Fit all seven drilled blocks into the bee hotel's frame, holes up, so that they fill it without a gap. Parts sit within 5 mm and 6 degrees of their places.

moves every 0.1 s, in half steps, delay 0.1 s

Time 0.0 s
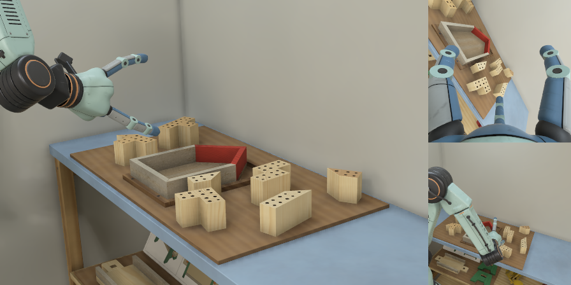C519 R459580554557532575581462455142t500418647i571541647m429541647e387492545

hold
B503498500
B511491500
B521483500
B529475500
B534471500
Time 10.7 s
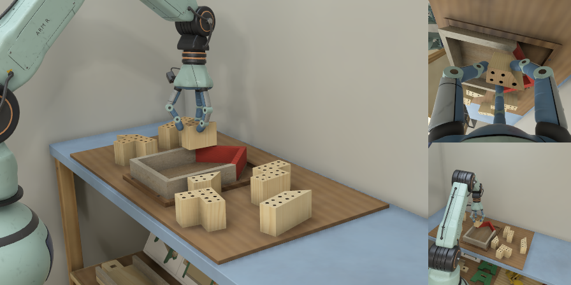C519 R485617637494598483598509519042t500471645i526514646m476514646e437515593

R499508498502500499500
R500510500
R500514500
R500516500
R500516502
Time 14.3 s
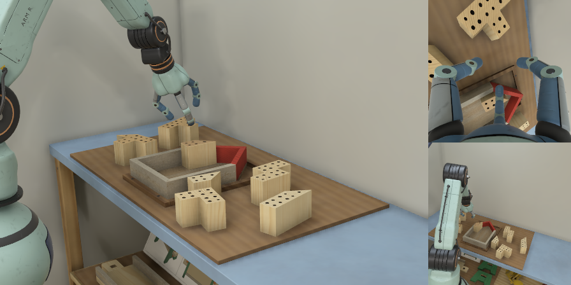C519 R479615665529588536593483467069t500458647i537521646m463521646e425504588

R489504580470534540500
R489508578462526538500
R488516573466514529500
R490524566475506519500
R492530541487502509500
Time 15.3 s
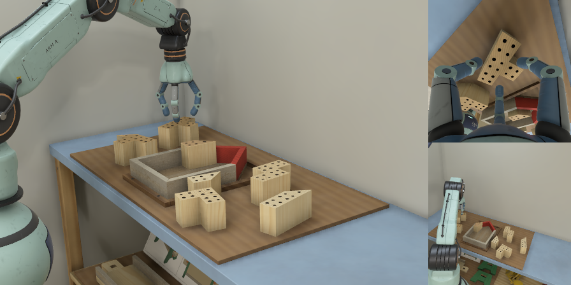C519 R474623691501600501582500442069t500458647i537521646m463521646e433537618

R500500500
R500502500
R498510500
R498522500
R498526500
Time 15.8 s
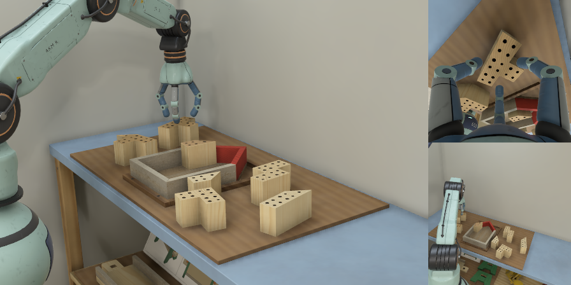C519 R474624691501600501581500442069t500458647i537521646m463521646e433538618

R500526500
R500522500
R500518498
R500510500
hold
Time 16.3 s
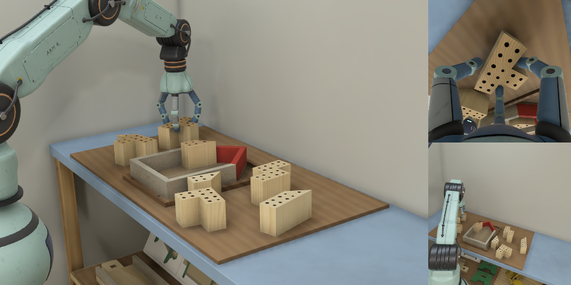C519 R474630691501600501581500442069t500458647i537521646m463521646e434540619

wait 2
Rt500502500i498499500m502499500
R502500500t500507499i491495499m509495499
R502500500500498500500t500510500i491495500m509495500
Rt500512500i490494500m510495500
Rt500503500i500499500m501500500
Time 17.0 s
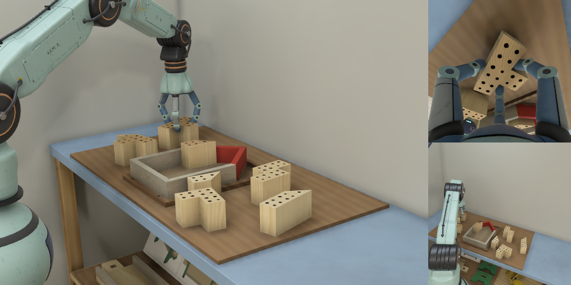C519 R474631691501600501582500443054t500465646i530518646m470517646e434540619

Rt500506498i493495498m507495498
Rt500512495i485490493m514490494
R500498498t500516494i481487491m518487492
R500482498t500516494i484488493m515489493
R500464498t500520493i482487492m517487492
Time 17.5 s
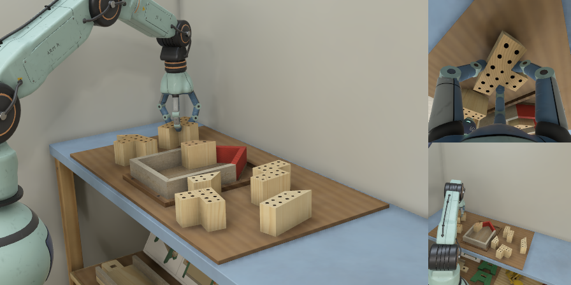C519 R474630691501600501582500443047t500466646i525516645m475516645e434540619

R498446489500496500500
R497438479500492502500i483486492
R498438467500486502500
R497446454500478500500
R494456441500470500500t500519494m517486492
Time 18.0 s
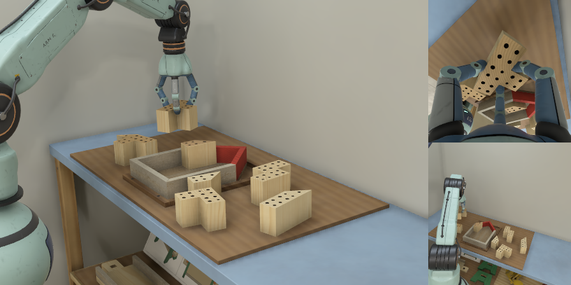C519 R474616686500600501586500450046t500466646i525516645m475516645e432531614

R492464430498464500500
R492472416498452500500i484485493
R493480404500442500500
R491486395500436502500m516486493
R491492393498434501500
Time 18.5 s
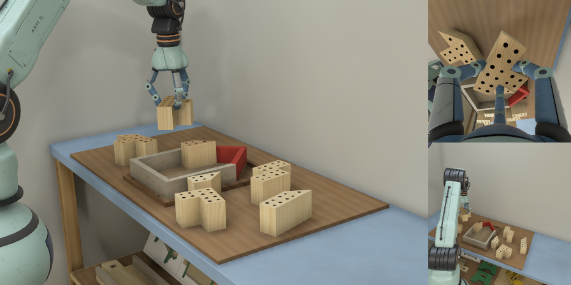C519 R472609663501600502600499491046t500466646i525515646m475515645e428513599

R491498395498438500500
R489500394498442500500
R489498392498450501500m515485492
R491498393498458501500
R490500397498472501500i485485492
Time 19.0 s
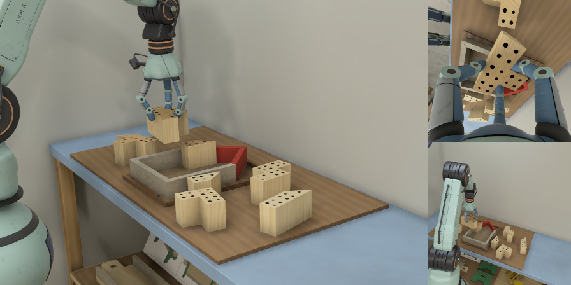C519 R469608634501600502590499543046t500465647i525515646m475514646e423499580

R491502401498486500500
R493516420
R495528445
R498532473498500501500
R500528492
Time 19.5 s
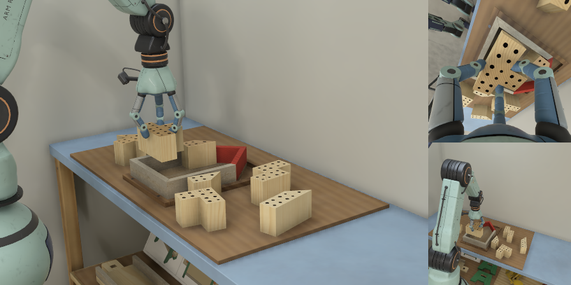C519 R467613613501600501585498552046t500465647i525515646m475514646e418494569

R500518500i486485492m514485492
hold
hold
hold
R502504500
R501508502500500502500
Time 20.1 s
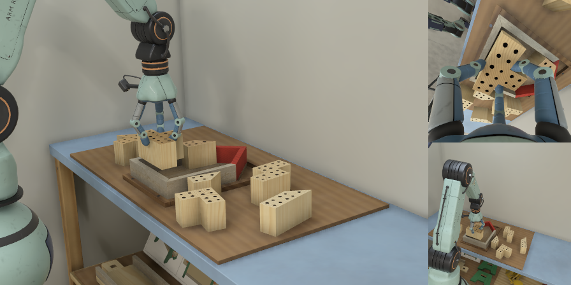C519 R467616613501600501585499552046t500465647i525514646m475514646e420495570

R501510502t500521493i487485493m513485493
R500510500
R500514500
R500518500
R498520500
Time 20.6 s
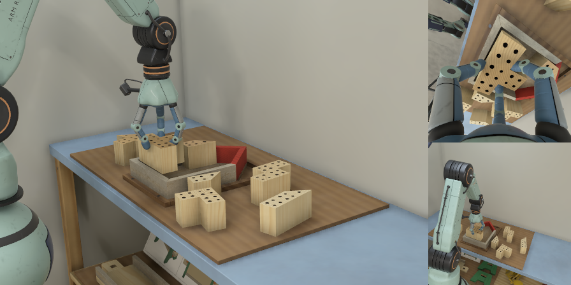C519 R467619613500600501585500552046t500465647i525514646m475514646e422496572

R498518500
R496518501i488484493m512485493
R496518501
R496518501
R496518501
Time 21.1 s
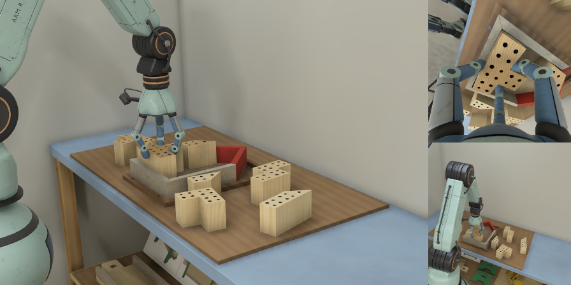C519 R466625613500600500585500552046t500465647i525514646m475514646e424498575

R498514500
R500512500
R500508500
R500506500t500516495i491488496m510491496
Rt500506499i497496499m503496499
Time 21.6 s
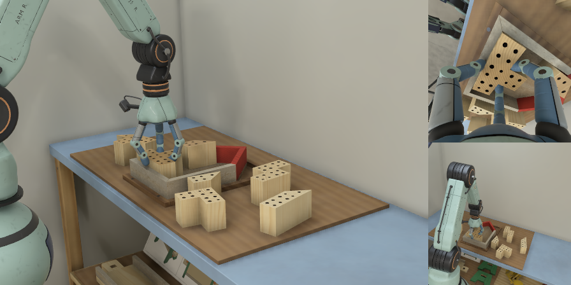C519 R466629614500600500585500552046t500465647i525514646m475514646e426500576

Rt500499500i501500500m499500500
Rt500497500i503501500m497501500
Rt500495500i504502500m495502500
Rt500492499i511506500m489506500
Rt500494499i511506500m490506500
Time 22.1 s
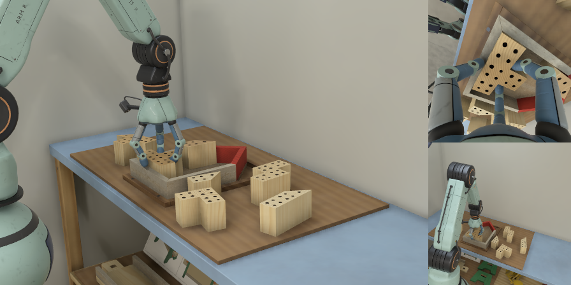C519 R466629614500600500585500552055t500460647i529516646m471516646e426500576

Rt500499499i507504500m494504500
Rt500502500i502501500
hold
hold
hold
R500482500
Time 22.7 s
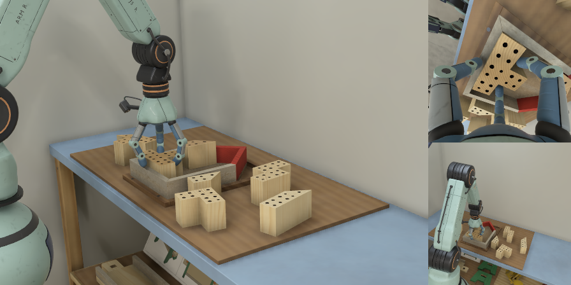C519 R466629614500600500585500552068t500458646i537521646m463521646e426500576

R500464500
R503456495503500497500
R510456486506500491500t500504500i496498500m504498500
R523468464516502477500i494497500m506497500
R536482445525504463500i497499500m503499500
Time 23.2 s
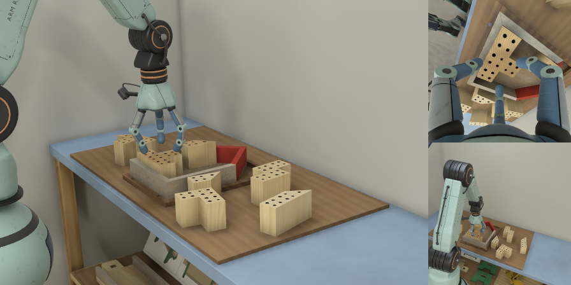C519 R468619611505600505585493552065t500460646i535520646m465520646e421496571

R546492431521506466500t500506499i493496499m507496499
R554498423509508480500t500501500i501500500m499500500
R562502422493510504500m499501501
R563504427481508526500i503502501
R557510434479504534500
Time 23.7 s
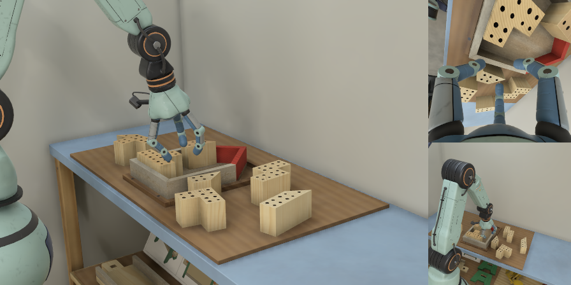C519 R482618593519597511586478545058t500463646i532518646m468518646e417492561

R547518443484502533500t500499500
R530524462489502520500
R515526479
R504516491
R500506498
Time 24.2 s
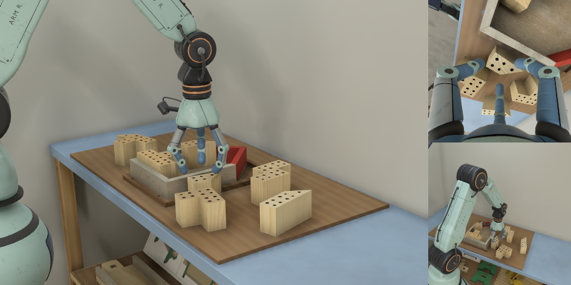C519 R490623581501600501589499545061t500462646i533519647m467519647e432499563

R500502502500500500500
hold
R500502500
R500510500
R500520500
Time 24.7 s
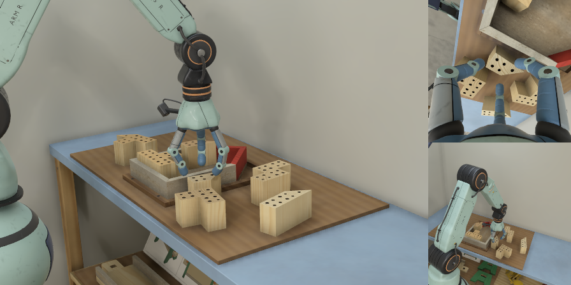C519 R490624581501600501589499545061t500462646i533519647m467519647e433499563

R500526500
R500526500
R500524500
R500520500
hold
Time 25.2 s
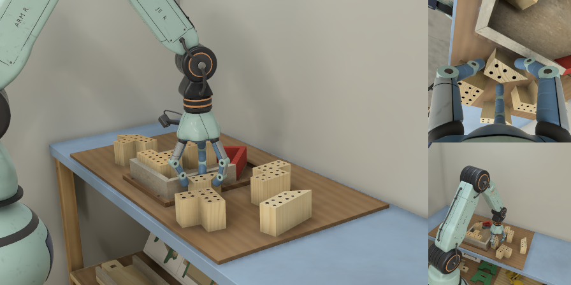C519 R490630582501600501589499545061t500462646i533519647m467519647e437502565

R500504500
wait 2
Rt500504500i496497500m504498500
R499500498498500500500t500503500i495497499m505497499
Rt500504500i496498500m504497500
R500498500t500511500i490494500m511494500
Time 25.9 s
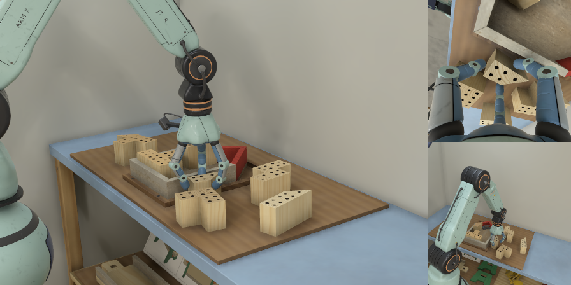C519 R490631581501600501589499545055t500464646i531518647m470518647e438502565

Rt500511500i490494500m510494500
Rt500506500i495497499m502499499
Rt500504497i490495495m509495495
Rt500510495i482491491m518491491
Rt500514494i478489489m523488489
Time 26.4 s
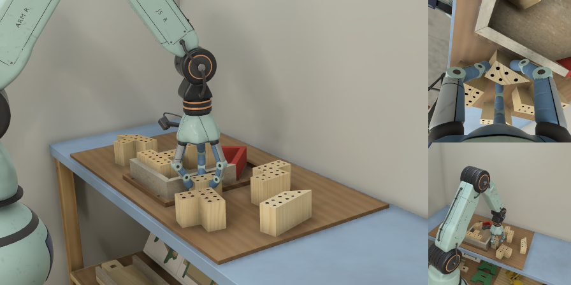C519 R490631581501600500589499545042t500472646i526514647m474514647e437502565

R500498500t500513495m522491490
R500484500
R500466500t500508497i477491490m521495491
R500450500m522496491
R501438502
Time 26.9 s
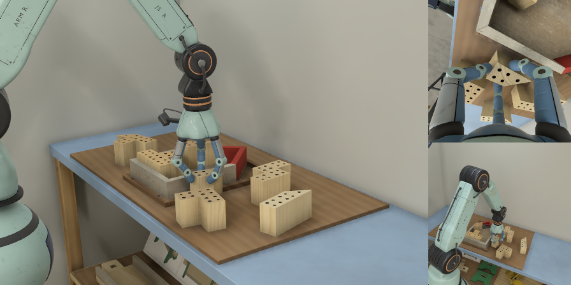C519 R490628581501600500589499545036t500477644i525513646m476510645e435501564

R502434507m522497491
R505436514500498500500
R511450531500496502500i476492490m523497491
R518466554500494502500
R523482574500490500500
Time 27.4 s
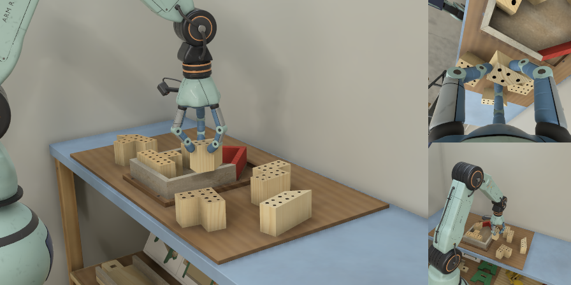C519 R491611585501600501589499546036t500477644i526513646m477511645e427496562

R528492587500486500500t500507497i476493490
R528498595502486500500m523497490
R530502598502486500500t500506497i476493489
R530504596500488500500m524497490
R526508587
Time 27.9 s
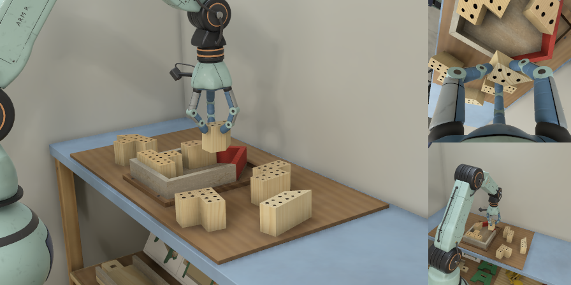C519 R499609608500600500583500556036t500477644i526513646m477512645e434502572

R520520569502498499500t500505498
R513532546502498499500
R507534522i475493489
R501528506t500504498m524497490
R500514500t500504499i475494489
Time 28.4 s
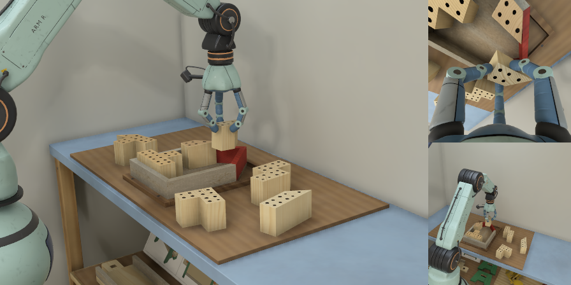C519 R503615624500600500581500559036t500478644i526513646m478512645e441511582

hold
hold
Rt500503499m524498490
Ri474494489
R497502497502504499500
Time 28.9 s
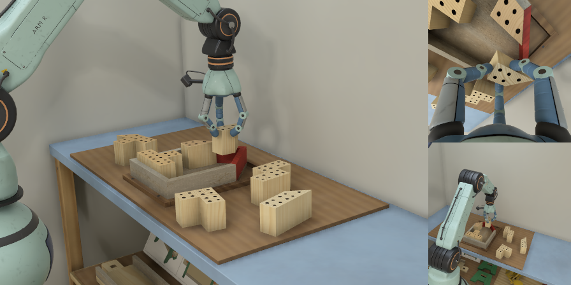C519 R503617624501600501581499559036t500477644i526513646m478512645e442511582

R493502494505508497500m523498491
R493502494505510495500i474495489
R493502496505510495500
R497506497t500502499m524498490
R500510500i474495488
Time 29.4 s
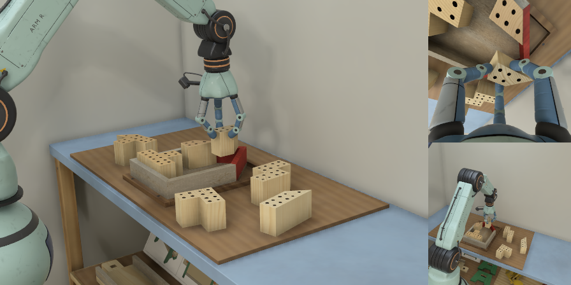C519 R502617623504600504584495553036t500477644i526514646m477513646e440509580

R500514500i473495488
R500516500m523498490
R500518500
R500520500i473496488
R502520500m524497490
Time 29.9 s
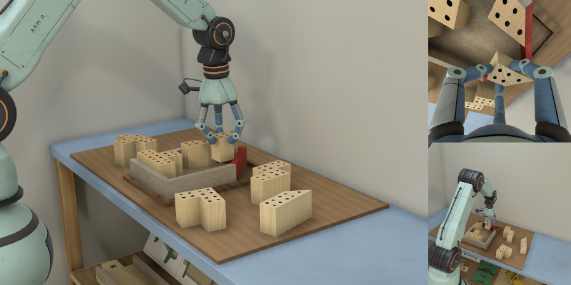C519 R502621623504600504585494553036t500477644i526514646m477513646e441510581

R502520500
R502520500t500501500
R502518500
R502514500
R500512500
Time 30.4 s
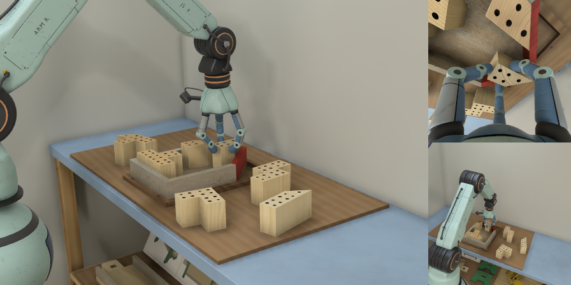C519 R503627623504600504585495553037t500477644i525514646m477513646e443513582

R500508500
R500506500i482493492m516494493
Rt500501500i493499498m507499498
Rt500499500i501501500m499501500
Rt500497500i503502500m498503500
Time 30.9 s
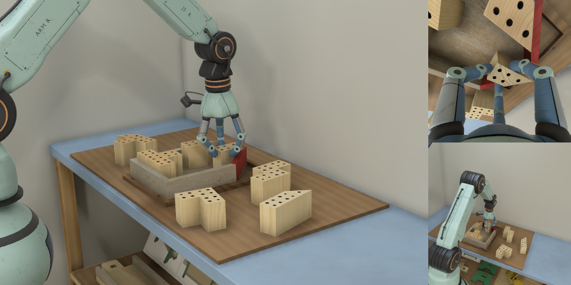C519 R503629623504600504585494553037t500477645i526513646m476512646e444514583

Rt500495500i504503500m496503500
Rt500489501i507505500m492506500
Rt500490502m493505501
Rt500492502i502502501m496503501
Rt500496501
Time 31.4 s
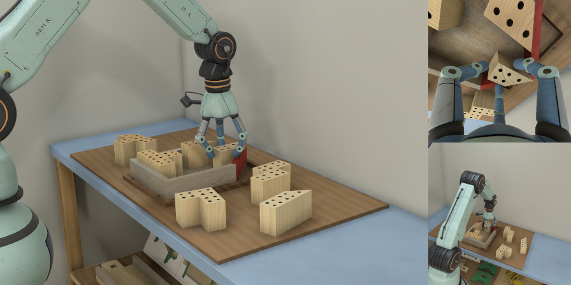C519 R503629623504600504585494553055t500467646i533518646m469517646e444514583

Rt500498500
Rm500501500
Rt500499500
hold
R500498500
R500482500
R500466500
R499456496
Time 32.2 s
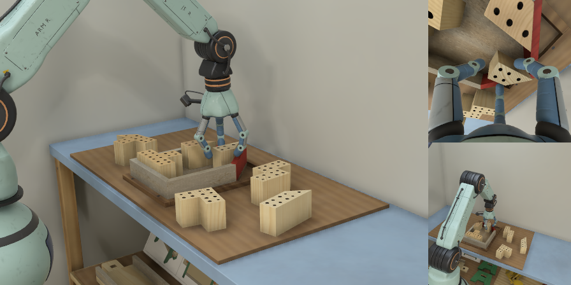C519 R503627623504600504585494553059t500463647i533519647m468519647e444513582

R497454487503498497500t500498500i501501500m498501500
R492466457508492483500
R487478427511486472500
R481488409511478464500
R478496402506470460500
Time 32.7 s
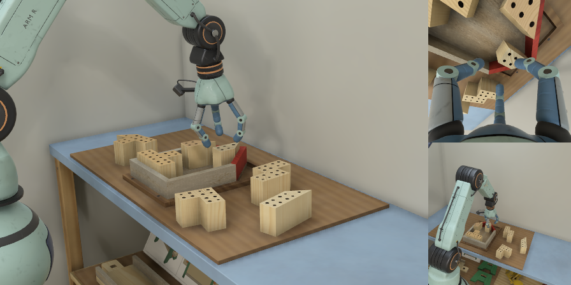C519 R501618615515598510580482557062t500461647i533519647m466520647e434503574

R478500402495466470500
R481500401485464484500
R485500402480464499500
R487500402476466515500
R489500403476470531500
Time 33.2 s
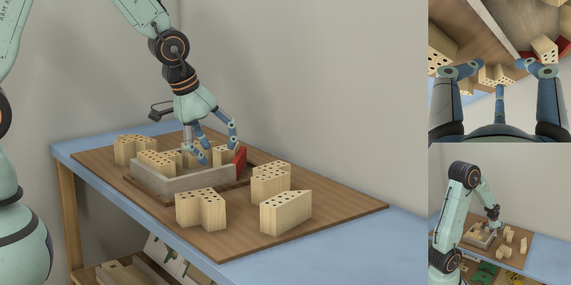C519 R497617588532594513553471580062t500461647i533520647m466520647e423494561

R491502403477478544500
R490508413484488539500
R491518428492496525500
R493524451495498511500
R496526474
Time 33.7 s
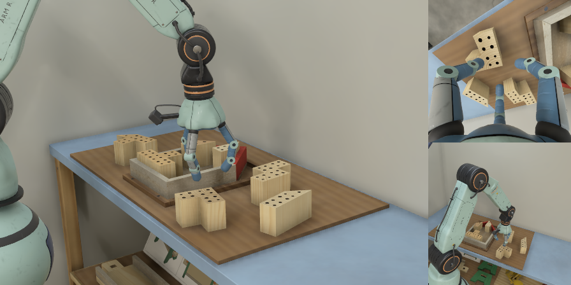C519 R493619564502600502542497591063t500461647i533520647m466520647e430497556

R498518491
hold
hold
hold
R500510500
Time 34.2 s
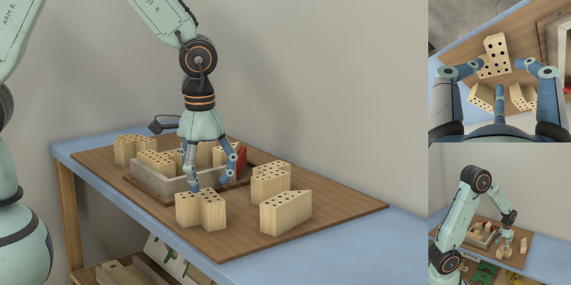C519 R492623561501600501542499591063t500461647i533520647m466520647e433498556

R502522499
R502528499500502502500
R500528500
R498524500
R498520500
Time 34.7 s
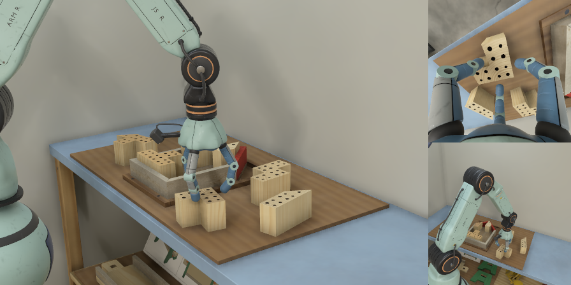C519 R492628560500600501542499591063t500461647i533520647m466520647e437500556

hold
hold
R500500500
hold
Rt500505500i497498500m504497500
Rt500505499i494496498m506496499
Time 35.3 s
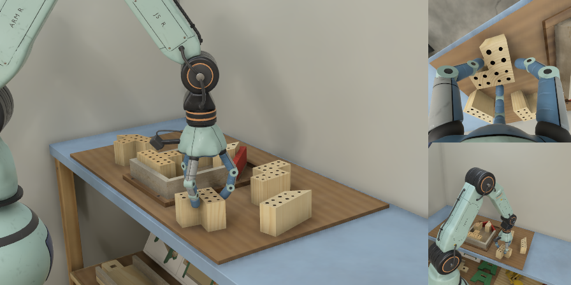C519 R492631560500600501542499591062t500461647i533520647m466520647e438502556

R502500500499498498500t500504500i496497500m504498500
Rt500512500i490494500m510494500
R500500502500500500500i491495501m510494501
Rt500503500i499499500m501499500
R500502500t500504497i492495496m508495496
